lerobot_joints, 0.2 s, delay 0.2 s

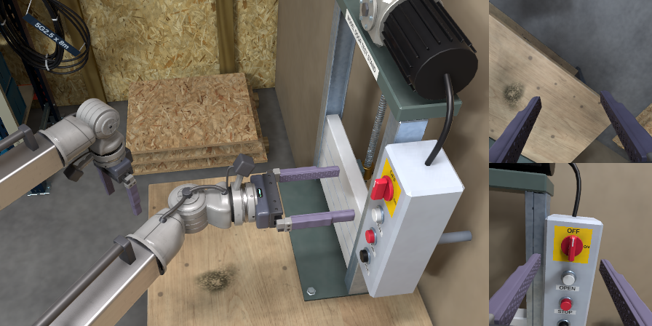R joints -5 134 167 -90 -48 -90, 923 -269 468, 73 -68 0, -68 -73 0, 80. L joints 0 166 175 0 -90 0, 793 171 231, 0 0 -100, 0 100 0, 80. Torso joints 880. Camera 448 -478 1078, 52 44 -73, 64 -77 -1
{"right_j1.pos": -5.1, "right_j2.pos": 134.1, "right_j3.pos": 166.9, "right_j4.pos": -89.8, "right_j5.pos": -48.1, "right_j6.pos": -90.3, "right_grip.pos": 100, "left_j1.pos": 0.0, "left_j2.pos": 166.5, "left_j3.pos": 175.3, "left_j4.pos": 0.0, "left_j5.pos": -89.9, "left_j6.pos": 0.0, "left_grip.pos": 100, "t1.pos": 880.4}

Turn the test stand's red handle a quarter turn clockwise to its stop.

{"right_j1.pos": -2.1, "right_j2.pos": 151.0, "right_j3.pos": 183.4, "right_j4.pos": -90.0, "right_j5.pos": -45.1, "right_j6.pos": -90.2, "right_grip.pos": 39, "left_j1.pos": 0.0, "left_j2.pos": 166.4, "left_j3.pos": 175.2, "left_j4.pos": 0.0, "left_j5.pos": -89.9, "left_j6.pos": 0.0, "left_grip.pos": 100, "t1.pos": 880.4}
